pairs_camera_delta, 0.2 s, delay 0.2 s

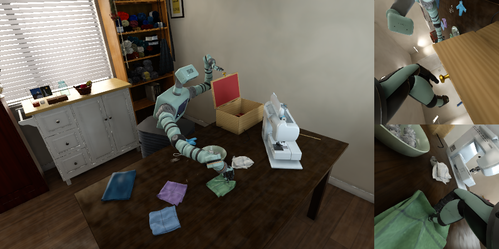R 232 310 1152, 16 92 36, 80 -34 50, 0, tips 11 29 105, 17 42 105, 3 42 106. L 289 -459 1732, 85 47 -25, 43 -35 83, 22, tips 13 -15 104, 13 -63 105, 5 -37 62. Base. Camera 845, -8 -88 -47

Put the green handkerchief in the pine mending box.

R: position x=-4 y=-14 z=-8 rotation rx=+0.0 ry=-0.5 rz=-0.2 grip=+1 thumb thumb_x=+5 thumb_y=+24 thumb_z=-11 index index_x=-1 index_y=-16 index_z=-7 middle middle_x=+1 middle_y=-10 middle_z=-5 | L: position x=+1 y=+1 z=-1 grip=-1 thumb thumb_x=+0 thumb_y=+0 thumb_z=+0 index index_x=+0 index_y=+0 index_z=+0 middle middle_x=+0 middle_y=+0 middle_z=+0 | base forward=+0 left=+0 turn_left=+0.0
